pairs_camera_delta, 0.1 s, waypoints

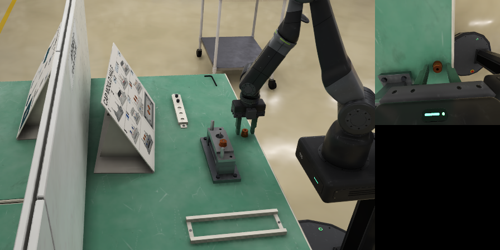R 209 20 1575, -4 82 56, 99 -6 15, 44. Base. Camera 917, 4 -83 -56

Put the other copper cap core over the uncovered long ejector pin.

position x=+0 y=+0 z=+0 rotation rx=-0.1 ry=+0.4 rz=+0.2 grip=-40 | base forward=+0 left=+0 turn_left=+0.0
